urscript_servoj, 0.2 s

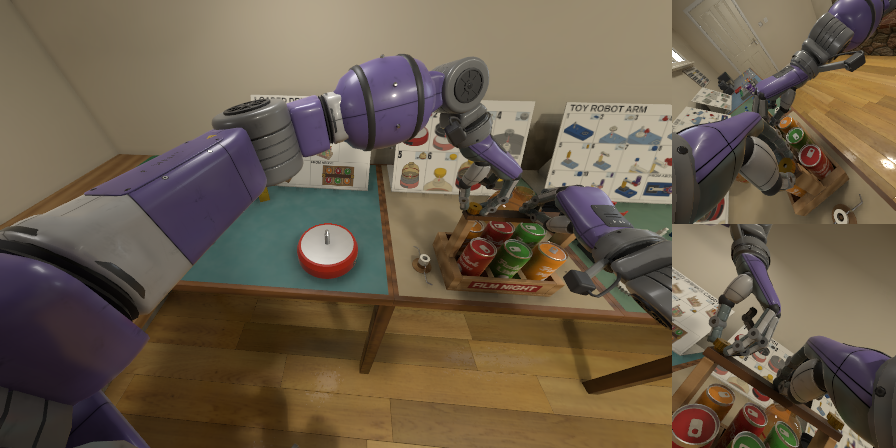R joints 77 51 -52 109 -164 29 -131, 644 -134 189, 63 28 -72, 66 31 69, 0, tips 16 52 121, 25 55 126, 6 55 126, -10 42 59. L joints 118 19 -78 68 100 -66 -26, 605 -34 198, 0 -1 -100, -30 96 -1, 17, tips 14 -29 124, 24 -61 126, 7 -62 125, -10 -42 56. Torso joints 372. Base. Head 29 44. Camera 174 40 476, 63 35 -69, 49 -87 0
servoj([1.3484, 0.8974, -0.9049, 1.8940, -2.8570, 0.5012, -2.2781]) # right
rq_move(255) # right
set_thumb([0.016, 0.052, 0.121]) # right
set_index([0.025, 0.055, 0.126]) # right
set_middle([0.006, 0.055, 0.126]) # right
set_ring([-0.010, 0.042, 0.059]) # right
servoj([2.0562, 0.3302, -1.3558, 1.1930, 1.7413, -1.1437, -0.4590]) # left
rq_move(209) # left
set_thumb([0.014, -0.029, 0.124]) # left
set_index([0.024, -0.061, 0.126]) # left
set_middle([0.007, -0.062, 0.125]) # left
set_ring([-0.010, -0.042, 0.056]) # left
set_torso([0.372])
set_base([0.000, 0.000, 0.0000])
set_head([0.5068, 0.7663])

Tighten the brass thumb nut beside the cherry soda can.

servoj([1.3474, 0.8874, -0.9229, 1.8719, -2.8483, 0.5005, -2.2850]) # right
set_thumb([0.016, 0.049, 0.122]) # right
set_index([0.024, 0.050, 0.125]) # right
set_middle([0.006, 0.048, 0.124]) # right
servoj([2.0422, 0.2637, -1.3064, 1.0453, 1.8293, -1.2568, -0.7326]) # left
rq_move(205) # left
set_thumb([0.013, -0.029, 0.124]) # left
set_index([0.024, -0.062, 0.126]) # left
set_middle([0.006, -0.063, 0.125]) # left
set_ring([-0.010, -0.041, 0.057]) # left
